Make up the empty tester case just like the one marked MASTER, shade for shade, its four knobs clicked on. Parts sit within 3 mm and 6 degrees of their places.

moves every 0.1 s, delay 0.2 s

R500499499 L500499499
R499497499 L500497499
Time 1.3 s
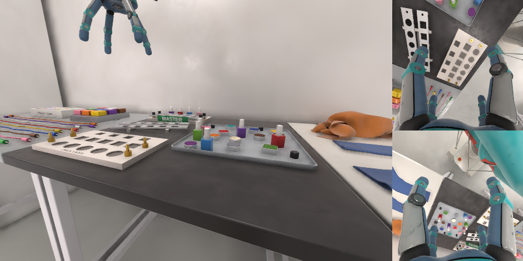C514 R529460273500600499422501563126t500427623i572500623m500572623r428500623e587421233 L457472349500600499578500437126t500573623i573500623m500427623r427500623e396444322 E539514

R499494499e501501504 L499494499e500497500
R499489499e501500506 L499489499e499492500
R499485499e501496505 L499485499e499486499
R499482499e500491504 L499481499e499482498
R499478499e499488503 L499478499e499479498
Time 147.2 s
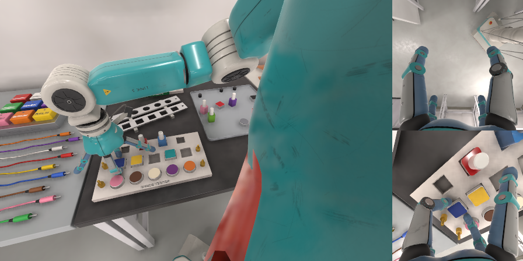C544 R449588309501600500535500406035t500477622i592500612m500525623r406500611e517527331 L383463171501600500552500586126t500573623i573500623m500427623r427500623e418438115 E440545

R511472504500496500500t500499500i504500497
R522472509500492500500t500499500r497500498
R535479515500487500500r497500497
R544487520500484500500r498500498
R547493521500482500500
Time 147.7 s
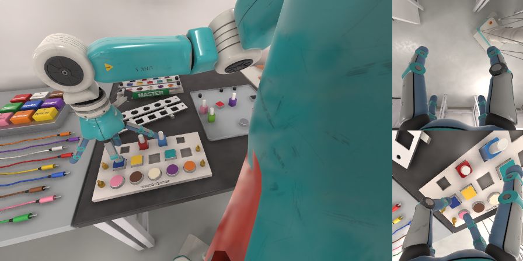C544 R454577311501600500541500409035t500476623i596500609m500524623r406500610e522523337 L383463171501600500552500586126t500573623i573500623m500427623r427500623e419438115 E440545

R547497520500482500500
R547500520500482500500
R548501521500482499500
R548502521500483499500
R547503521500483500500
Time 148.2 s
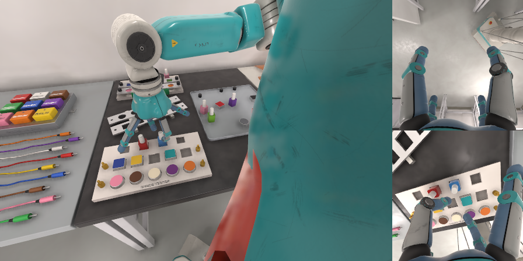C544 R479573322500600500568500427035t500475623i596500609m500524623r404500609e546515349 L383463171501600500552500586126t500573623i573500623m500427623r427500623e418438115 E440545

R547504521500482500500
R546504521500482500500
R546504521500482500500
R546504521500483500500
R546504520500483500500
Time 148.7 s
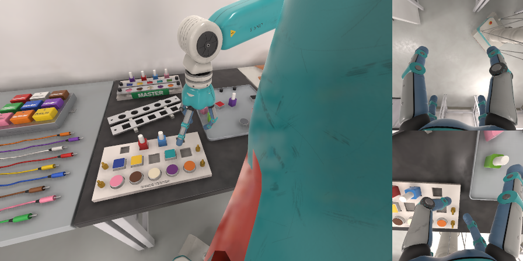C544 R505576333500600501588500453035t500475623i596500609m500524623r404500609e570498354 L383463171501600500552500586126t500573623i573500623m500427623r427500623e418438115 E440545

R547505520500482500500
R547506521500482500500
R546506521500483500500
R546505521500483500500
R546505521500482500500
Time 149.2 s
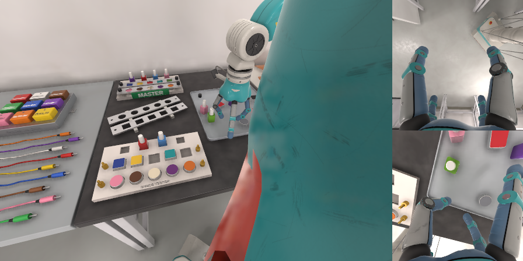C544 R531579344500600500599500485035t500475623i596500609m500524623r404500609e584476353 L383463171501600500552500586126t500573623i573500623m500427623r427500623e418438115 E440545

R547506521500482500500
R543505520500484500500
R535504517500487500500
R525503512500490500500
R514501507500494500500
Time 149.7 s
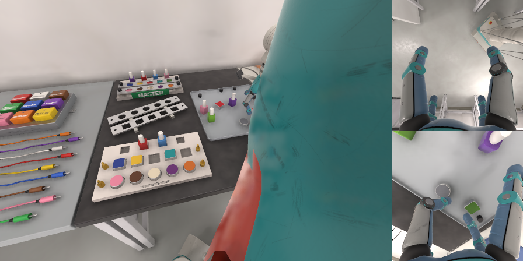C544 R557582355500600500598500518035t500475623i596500609m500524623r404500609e587462351 L383463171501600500552500586126t500573623i573500623m500427623r427500623e418438115 E440545

R508500503500497499500
hold
R501499500500500500500
hold
hold
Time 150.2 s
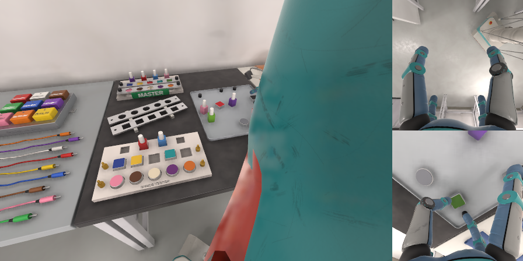C544 R565583359500600500596500528035t500475623i596500609m500524623r404500609e587461351 L383463171501600500552500586126t500573623i573500623m500427623r427500623e418438115 E440545

hold
R499502500t500498500m500502500
R499505500
R499509500m500502500
R499511500
R500510500
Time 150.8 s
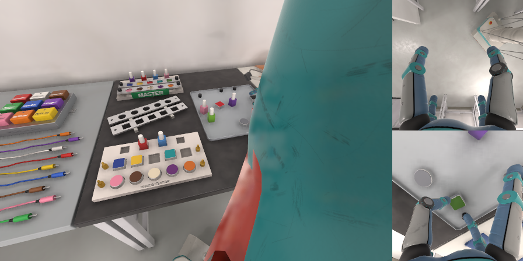C544 R564585359500600500596500528039t500474623i596500609m500526623r404500609e588462351 L383463171501600500552500586126t500573623i573500623m500427623r427500623e418438115 E440545

R500509500
R500506500
R500503500
hold
hold
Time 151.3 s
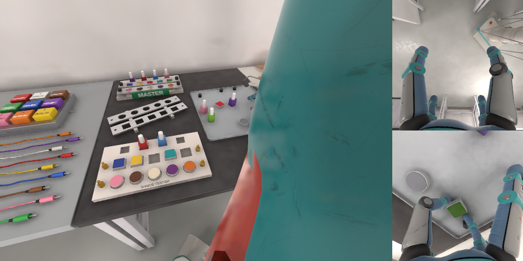C544 R564590359500600500596500528040t500474623i596500609m500526623r404500609e589468351 L383463171501600500552500586126t500573623i573500623m500427623r427500623e418438115 E440545

hold
Rt500505500m500495500
hold
Rt500505500
Rt500505500m500495500
R501500500t500505500m500495500
Rt500501499m500498499
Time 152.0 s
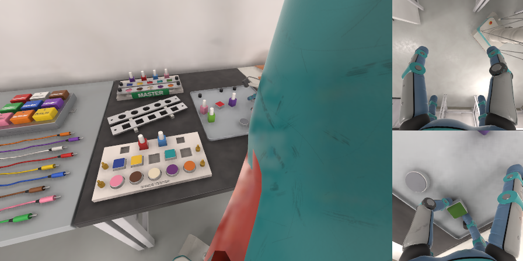C544 R564590359500600500596500528031t500478623i596500609m500522623r404500609e589469351 L383463171501600500552500586126t500573623i573500623m500427623r427500623e418438115 E440545

Rt500508496i498500502m500488494r502500502
Rt500515492i495500504m500477488r505500504
Rt500520489i495500504m500472483
Ri495500504m500474484r505500504
R500497500i495500504m500474484r505500504
